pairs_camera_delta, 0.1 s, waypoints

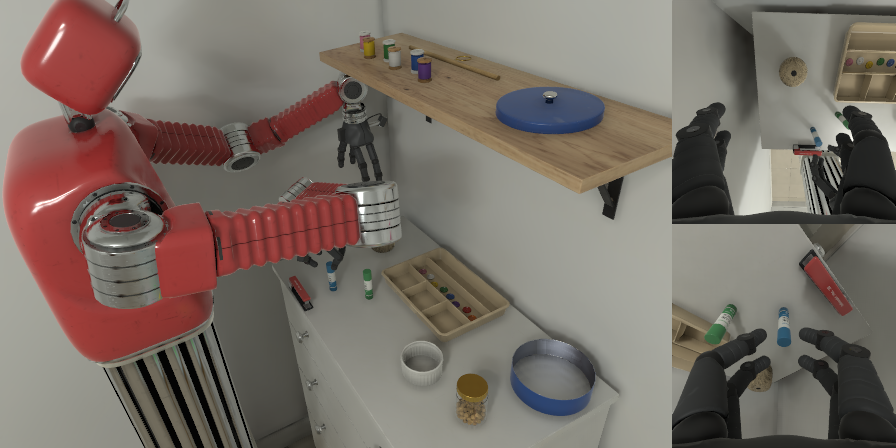R -26 86 1299, 21 59 78, -94 -10 33, 35, tips 18 -26 147, 18 25 147, -18 25 147, -18 -25 146. L 63 -140 1381, 10 83 55, 44 46 -77, 126, tips 18 74 147, 18 -74 147, -18 -74 147, -18 74 147. Camera 902, -10 -83 -55

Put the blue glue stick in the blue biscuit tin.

R: position x=+1 y=+8 z=+7 rotation rx=+0.1 ry=-0.6 rz=-0.4 grip=+2 thumb thumb_x=+0 thumb_y=-1 thumb_z=+0 index index_x=+0 index_y=+2 index_z=+0 middle middle_x=+0 middle_y=+2 middle_z=+0 ring ring_x=+0 ring_y=-2 ring_z=+0 | L: position x=+0 y=+0 z=+0
